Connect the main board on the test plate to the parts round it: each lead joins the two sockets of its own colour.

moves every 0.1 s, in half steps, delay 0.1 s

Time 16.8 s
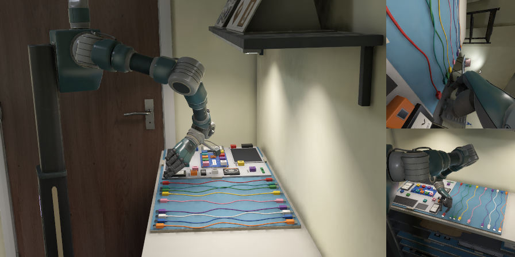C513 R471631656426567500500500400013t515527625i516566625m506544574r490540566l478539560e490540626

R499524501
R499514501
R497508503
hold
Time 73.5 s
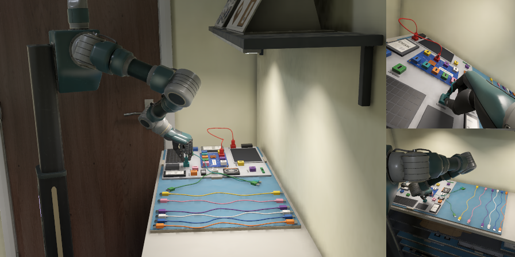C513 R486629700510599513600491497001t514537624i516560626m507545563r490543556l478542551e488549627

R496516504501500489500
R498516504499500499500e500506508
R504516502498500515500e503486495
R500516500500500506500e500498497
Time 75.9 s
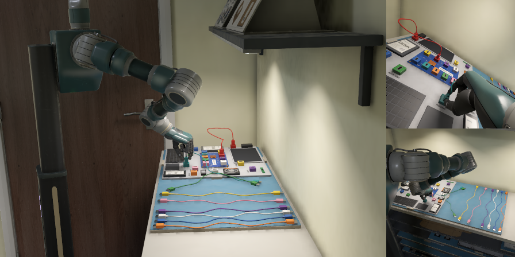C513 R486628700510599514599491497006t514533624i516562626m506545567r490542560l479540555e488549626

Ri499505499l500499504
Rt500498500i499504500m500500502r500500502l501499503
Rr500500502
Rm500500502
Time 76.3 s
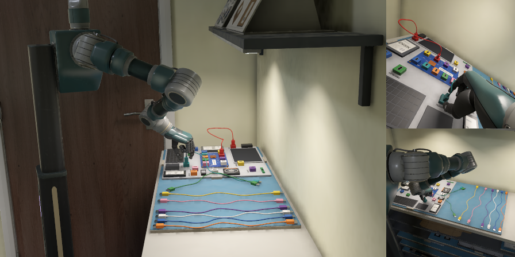C513 R486628700510599514599490497014t515527624i515567625m506544572r490541564l479539559e488549626

R499498501m500500502r500499501
R499492501r500499501
R499474501500498500500i500499500r500499501e505480493
R499452501497496500500e508468490
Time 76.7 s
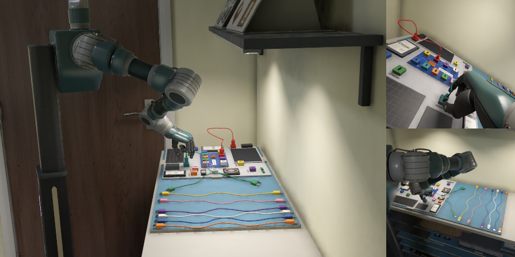C513 R486627700510599514600491497014t515527624i515568625m506544574r490540565l479539559e488548626

R503426500489486499500e512446489
R507410499479478500500i500499500e515430487
R516408494476474500500e511420479
R522416486475472499500i500499500e503420473
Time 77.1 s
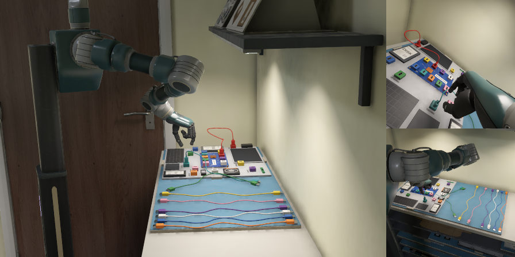C513 R488611699509599505599491509014t515527624i515568625m506544574r490540566l479539559e490538625

R532434476475472499500
R544454468475472496500
R552478462476472494500
R555494459475472493500
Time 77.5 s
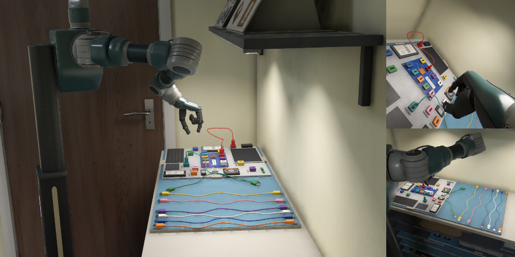C513 R496599693511599490595492531013t515527624i515567625m506544574r490540566l479539559e489523618

R555504459476472492500
R554506462478472490500e476494452
R553510460478472490500e476502455
R550512460478472487500
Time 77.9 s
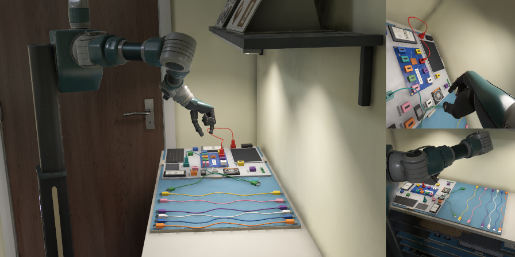C513 R508600684520595477586494551013t515527624i515567625m506544574r490540566l479539559e485519608

R549516459480470486500
R549520459480470486500
R549526459481472485500
R549530459481472482500
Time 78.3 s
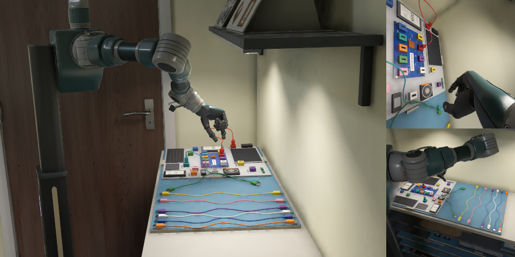C513 R520603674535588468573495568013t515527624i515567625m506544574r490540566l479539559e480520602

R548534457481472482500e469538466
R549538459484472482500e467546463
R549546456485472481500e472540472
R550550457487472479500
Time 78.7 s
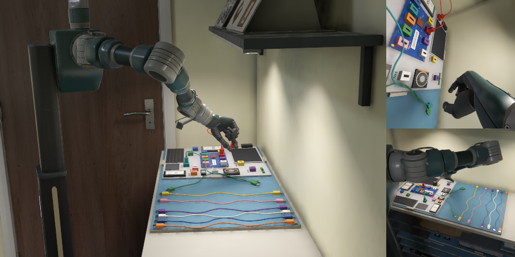C513 R531611665552578467557497582013t515527624i515567625m506544574r490540566l479539559e475526596

R549556459488474481500
R546558461490476482500
R537554467493484490500
R528546475
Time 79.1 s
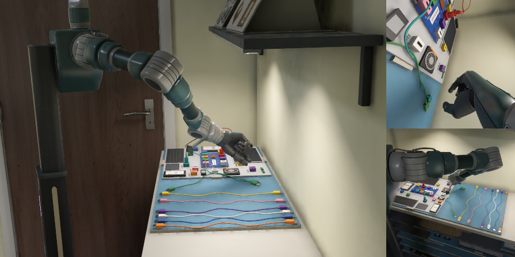C513 R543622656567568471541498591013t515527624i515567625m506544574r490540566l479539559e473532594

R521532484
R512522489
R506508495
hold
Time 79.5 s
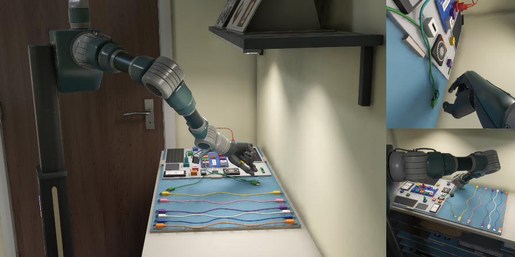C513 R547629653568568472540498591013t515527624i515567625m506544574r490540566l479539559e473536596

hold
hold
R495508497
R493516493
R493522493
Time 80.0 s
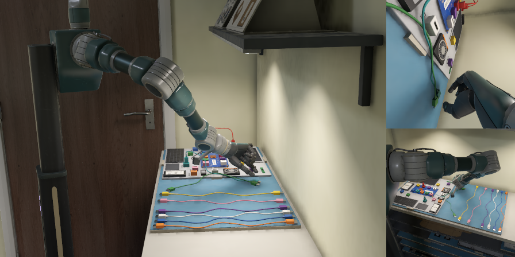C513 R547630652568568472540498591013t515527624i515567625m506544574r490540566l479539559e473537596

R495520497
R496516498
R497510500
R497506500
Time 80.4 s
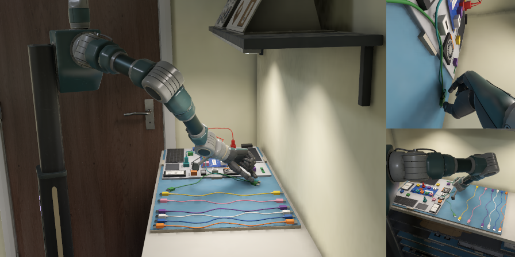C513 R546634651568568472540498591013t515527624i515567625m506544574r490540566l479539559e473540597

R496504498e503500503
R495502494e504494502
R492500491e499494496
R492500488e492500491
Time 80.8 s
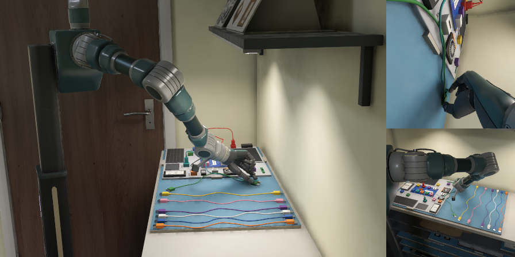C513 R546635650568568472540498591014t515527624i515568626m506544574r490540566l479539559e474540597

R491498487i500497500
R493492490
R496486498
R500472506
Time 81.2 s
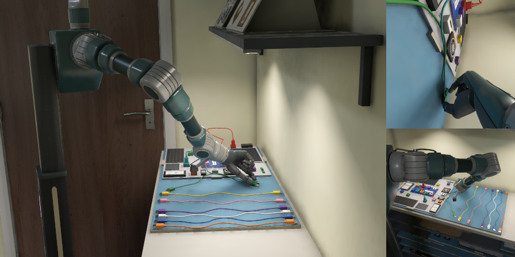C513 R545635648568568472541498591013t515527624i515567626m506544575r490540566l479539559e472539595

R499464511
R499472514i500501500
R498486515
R499494511
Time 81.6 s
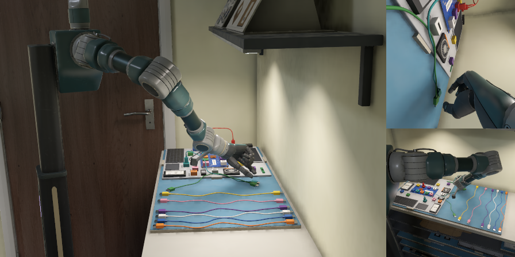C513 R545629650568568472540498591013t515527624i515566626m506544575r490540566l479539559e472536594

R498498507
hold
hold
R499506496499504501500
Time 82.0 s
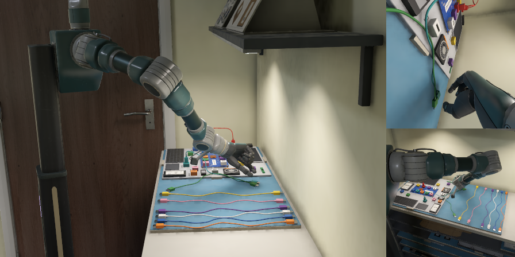C513 R545629651568568472540498591013t515527624i515567626m506544575r490540566l479539559e472536594

R499514493499508501500
R499520493500508500500
R499522496500508500500
R497518500
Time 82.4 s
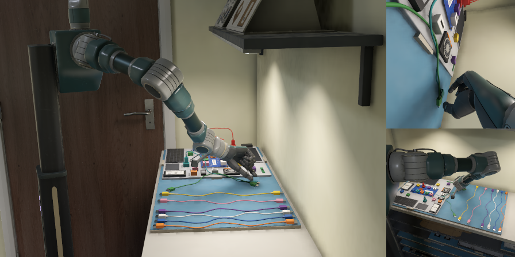C513 R546633649566568468545498589013t515527624i515567626m506544575r490540566l479539559e473538596

R496512501
R497504500
R496502498
R493502495
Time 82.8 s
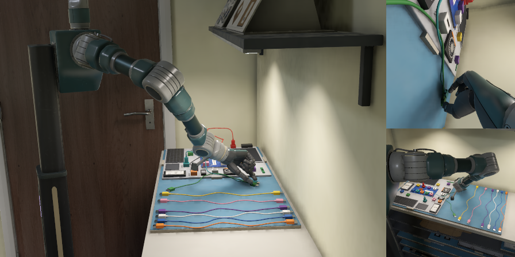C513 R545635649565568467546499589013t515527624i515567626m506544575r490540566l479539559e474540597

R492500491
R491500487i500499499
R491498487i500497499
R493492493
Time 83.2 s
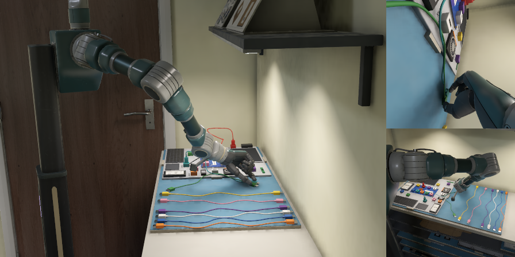C513 R544635647565568467546499589014t515527624i515569626m506544575r490540566l479539559e473540596

R497484500
R498472504e502482496
R500464508
R499472511i500501500
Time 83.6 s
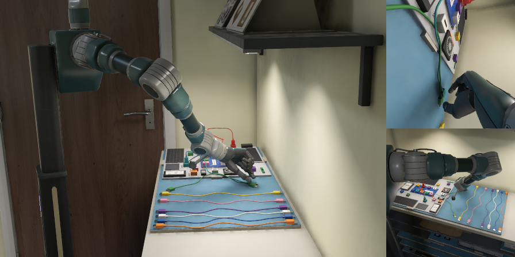C513 R544632647565568467546499589013t515527624i515566625m506544575r490540566l479539559e472537594

R499486514
hold
hold
R497498503
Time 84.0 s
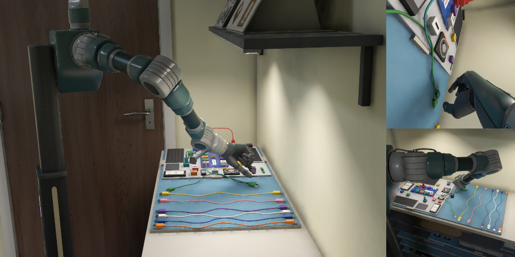C513 R544629648565568467546499589014t515527624i515567625m506544575r490540566l479539559e472535594

hold
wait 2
R499496499500506500500
R499494496500514500500
R500494494501524501500
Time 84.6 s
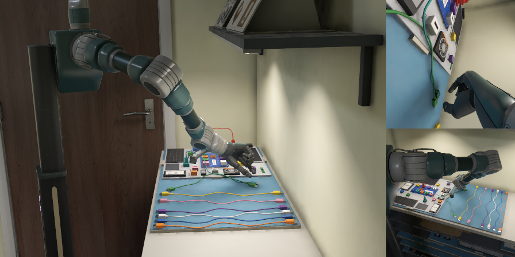C513 R544629648564568465548499587014t515527624i515567625m506544575r490540566l479539559e472535594

R500496494501530504500
R499498493501532504500
R499498493501530501500
R500498494501526501500
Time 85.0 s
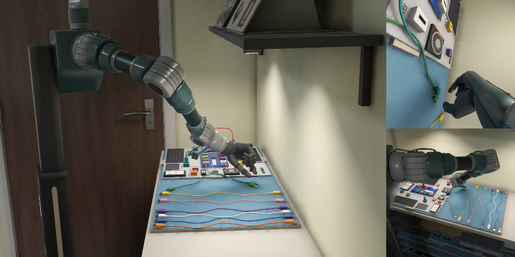C513 R544629646554570454565499576014t515527624i515567625m506544575r490540566l479539559e474536597

R500498494501520501500
R499500496500514500500
R497502497500510500500
hold
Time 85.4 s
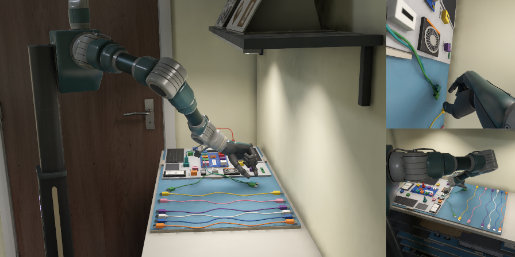C513 R544629645547571448575499566014t515527624i515567625m506544575r490540566l479539559e476537599

R499500501
Re505496506
R497498500
hold
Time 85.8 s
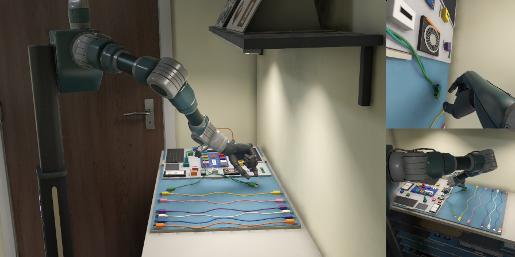C513 R544629644546571447576499565014t515527624i515567625m506544575r490540566l479539559e477537600

R496500501
R492506497
R486514494500498500500
R488520492
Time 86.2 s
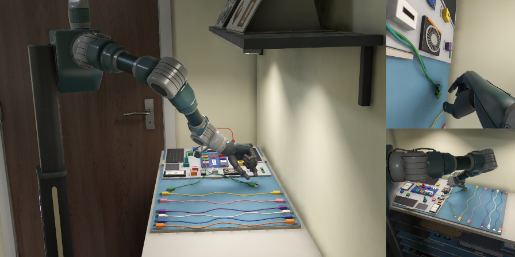C513 R544630644546571447576499565014t515527624i515567625m506544575r490540566l479539559e477537600

R490522495501498499500
R494516500
R496512501
R497506500
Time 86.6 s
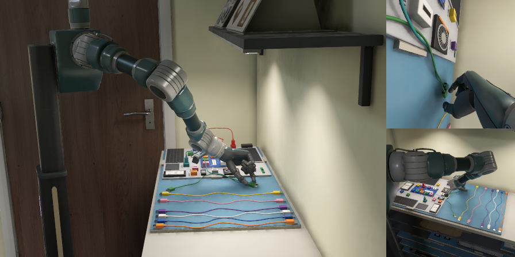C513 R542634643547571448575499566014t515527624i515567625m506544575r490540566l479539559e476539600

R495504497
R492502494
R489502494i500499500
R488502492
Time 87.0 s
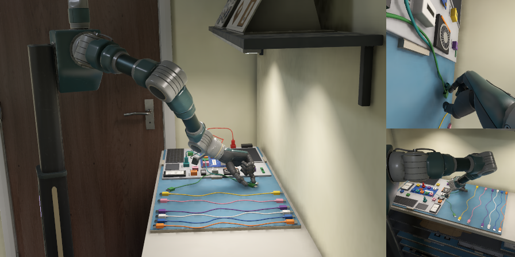C513 R542635642547571448575498566014t515527624i515567625m506544575r490540566l479539559e476540600

R486500491
R485498489
R485498489i501498500
R490492495
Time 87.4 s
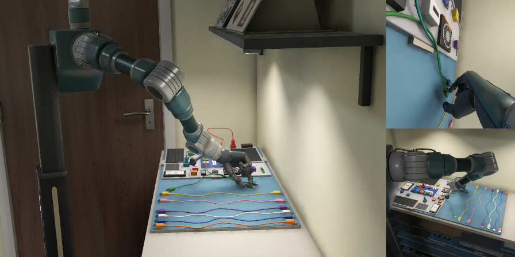C513 R539635640547571448575498566014t515527624i515567625m506544575r490540566l479539559e474540598

R496484501
R501472504
R503464506i499500500
R505472509
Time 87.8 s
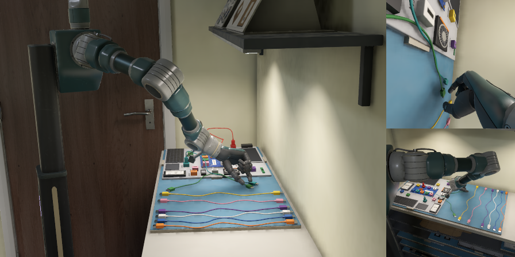C513 R539632640547571448575498566013t515527624i516566625m506544575r490540566l479539559e473538596

R505486512
R504494510
hold
hold
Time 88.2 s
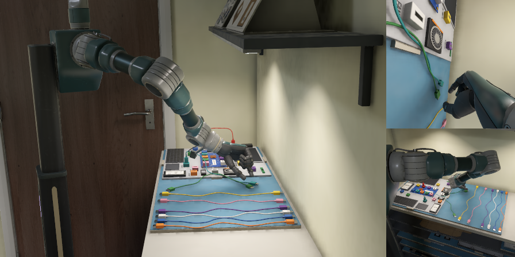C513 R540629642547571448575499566013t515527624i515566625m506544575r490540566l479539559e473537596

hold
R497506503497508500500e513506518
R498516507496516498500
R501522510496524496500
R500524508496530496500
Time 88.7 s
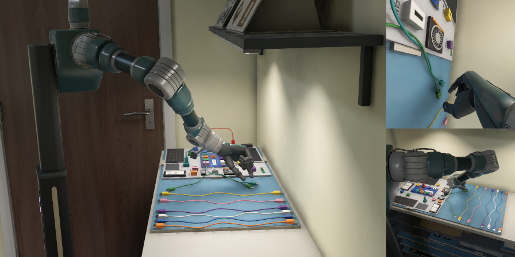C513 R540630642544571445578499562013t515527624i515566625m506544575r490540566l479539559e476538599

R498522507495526497500
R497522505496516498500
R497518503
R496512501
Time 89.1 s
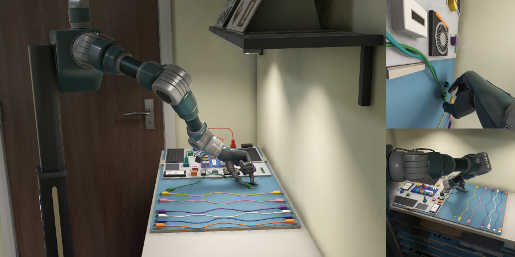C513 R540636643535568436588499548013t515527624i515566625m506544575r490540566l479539559e480544607

R496506501500500500500i500501500
hold
hold
Rt500503500i500499500
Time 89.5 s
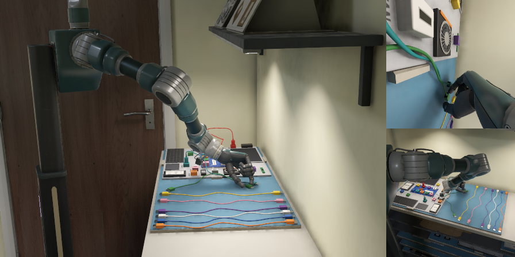C513 R540637643535568435588499547013t515527624i515565625m506544575r490540566l479539559e480545608

Rt500505500i500497501
R497504503t500505500
Rt500505500i501496500
Rt500505500i501494500
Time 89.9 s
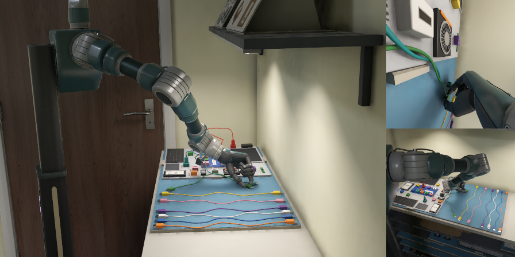C513 R540637643535568435588499547006t515531624i515562626m506544575r490540566l479539559e480545608

Rt500505500i501494500
Rt501503499i501495499m500500499
Rt501507497i501492496m500500497r500501498l500501498
Rt502511496i502488495r500500497l500500497
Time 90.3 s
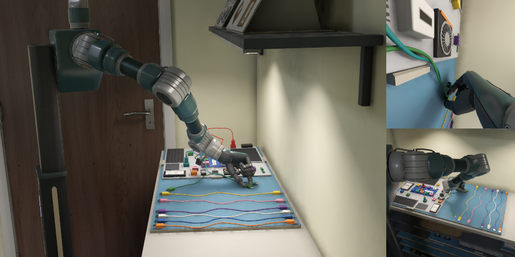C513 R540637643535568435588499547004t515533625i515560626m506544574r490540566l479539559e480545608

Ri502489496m500500497
Rt502512497m500500497r500500497l501500497
Rm500500497r500500497
Rm500500497l501501498
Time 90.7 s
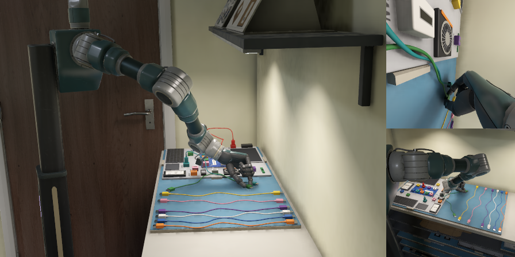C513 R540637643535568435588499547003t515533624i516559625m506544570r490540562l479539556e480545608

Rm500500497r500500497l500500498
hold
R496498504t501513496i502487496m500500497r500501497l500500498
R492480512501500501500t502516494i503484494m500500497l500501498e504488499
R486458523505502503500t502517494r499501498e505476493
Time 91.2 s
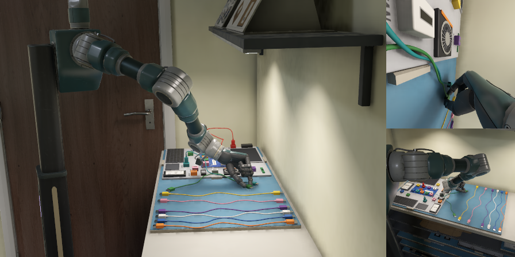C513 R540637643535568435588499547003t515534624i516560625m506544567r491540558l479540553e480545608

R480430537515506508500t502512496i502489496m500500497r499501499l500501499e498460477
R472414544526512514500t501507498i501493498m500501498l500501499e492456470
R470412551532516517500t501508498i501492498r500502499e490460471
R470420551533516516500t501510497i501489497e491462475
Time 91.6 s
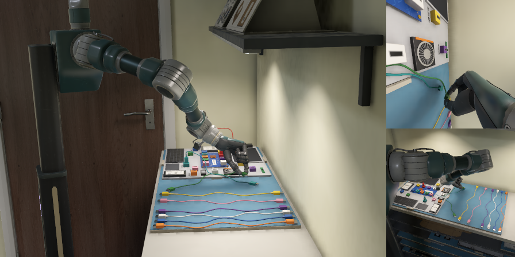C513 R536625650528576442590499543003t515534624i516560625m507545563r490541557l478541551e480538604

R470430551533514513500t501511497i501487496
R470436551533516513500t501510497i501489496
R469444552533516513500t501507498i501492497
R467450553535516512500
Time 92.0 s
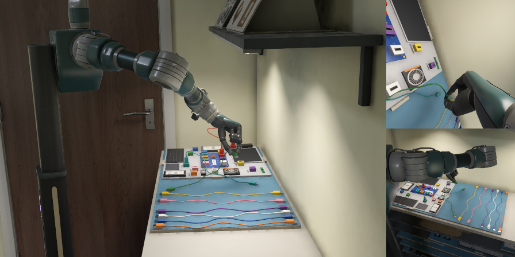C513 R530610661514590460594500533004t515534624i516560626m507545563r490543556l478541551e478532600

R466456558535514512500
R464462559536514510500m500499501
R463472563535514509500e501496499
R460480563536516508500e503500503
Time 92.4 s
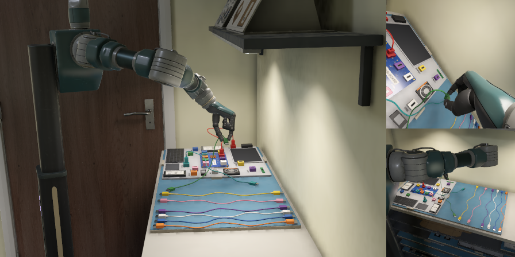C513 R523601674503599483597501523004t515533624i516560625m507545563r490543556l478541551e477530599

R458488567536516508500e505508509
R454500568535514506500e505520512
R454516571537514505500e506530516
R454534568537514505500e505538517
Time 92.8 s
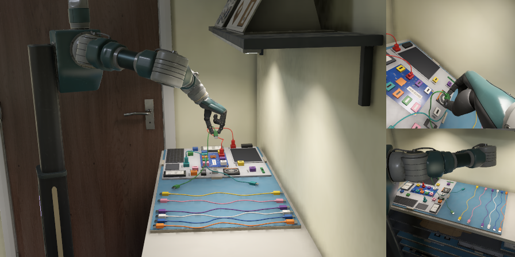C513 R515599688498600509599501512004t515533624i516560625m507544564r490543556l478541551e479532601

R462556556534514502500e500548518
R471570542530512500500
R480572526520508501500t501509498
R488564514511504501500t501508498l500500501
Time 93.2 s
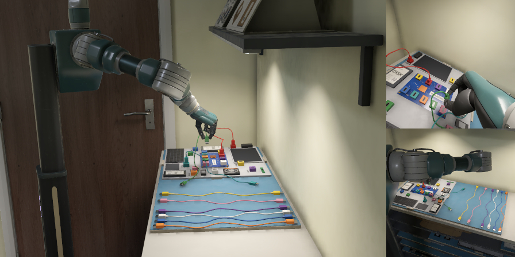C513 R507609701498594533600502502004t515533624i516560625m507544564r490543556l478541551e479541605

R494548505
R494532503
R496516501
hold
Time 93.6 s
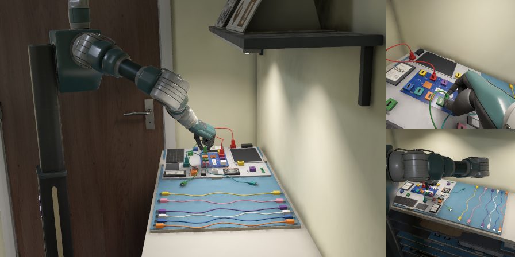C513 R506620703498593538600502501004t515533624i516560625m507544564r490543556l478541552e478548607

hold
hold
hold
hold
